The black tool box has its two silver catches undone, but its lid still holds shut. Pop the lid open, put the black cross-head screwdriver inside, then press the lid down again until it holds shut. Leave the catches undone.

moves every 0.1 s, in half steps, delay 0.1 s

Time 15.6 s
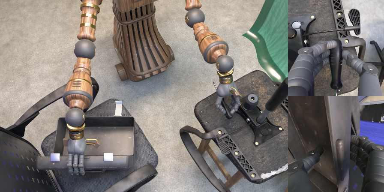C563 R413807324495577437499437423055t500463645i523536647m500536646r477536647e416770446 L580820390513580442404495473024t500522644i523492644m500480647r477481647e548790505

R506434534501496498500 L451504501512486547500
R518440549504490495500 L444502501513484550500
R534452562508482490500 L442504500513484550500
R551468568513474488500 L441504499513486550500
R565484571516466485500 L438506500513486552500
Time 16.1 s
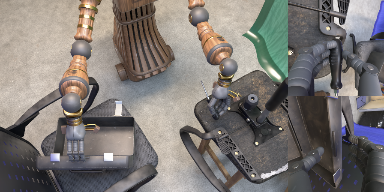C563 R418792334503579439503439421053t500464645i523535647m500535647r477535647e409776450 L565821390483585451419460458024t500522644i523492644m500480647r477481647e551782500

R578498570522458482500 L434504499513484552500
R589512565524454481500 L430508497513484550500
R599520561524450481500 L428510499512486549500
R601524561522448481500 L425508500511486551500
R599524561521448478500 L418508501511484551500
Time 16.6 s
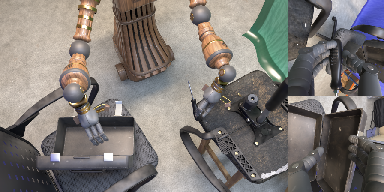C563 R437791352531585458523451416053t500464645i523535647m500535647r477535647e408780452 L547823389454577456448436443024t500522644i523492644m500480647r477481647e552778498

R597524560521450478500 L414510502513484550500
R597524560520450475500 L416510501512486547500
R595526559517452472500 L423508501510488542500
R595526559515456471500 L435508501509490533500
R597526560516458470500 L448504502507492526500
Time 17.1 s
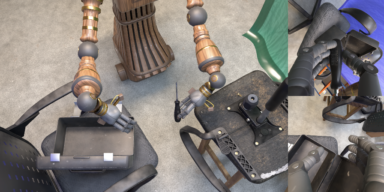C563 R467799371562579500554457428053t500464645i523535647m500535647r477535647e418781451 L523826389428552454493429430024t500522644i523492644m500480647r477481647e548781499

R598528558514460469500 L471502502503496516500
R599532556514466469500 L490502503500498506500
R593532554513472471500
R585534551512476474500
R575532545509484482500
